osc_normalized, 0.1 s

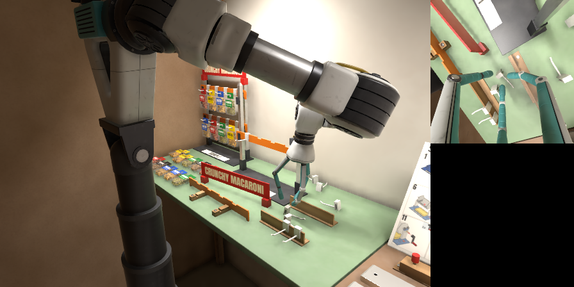R 449 -168 59, -8 14 -99, 46 -88 -16, 35, tips 0 -31 200, 17 10 200, -17 10 200. Base. Camera -286 -738 572, 58 75 -32, 78 -63 -6

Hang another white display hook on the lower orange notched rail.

[-0.005, -0.004, -0.003, 0.008, 0.000, -0.087, 0.61, 0.000, 0.000, 0.000, 0.000, 0.000, 0.000, 0.000, 0.000, 0.000, 0.000, 0.000, 0.000]
